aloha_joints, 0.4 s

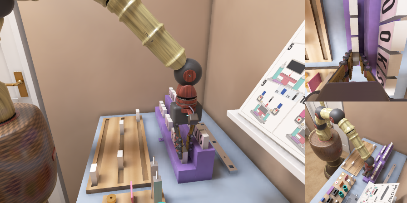R joints 20 36 28 72 0 43 -100, 657 -232 896, 0 0 -100, 98 -18 0, 17. Torso joints 274. Base. Camera 395 -714 1303, 28 88 -38, 95 -31 -2
[0.355, 0.635, 0.490, 1.259, 0.000, 0.759, -1.745, 0.13, 0.274, 0.000, 0.000, 0.000]

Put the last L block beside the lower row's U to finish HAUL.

[0.355, 0.636, 0.491, 1.259, 0.001, 0.757, -1.746, 0.24, 0.274, 0.000, 0.000, 0.000]
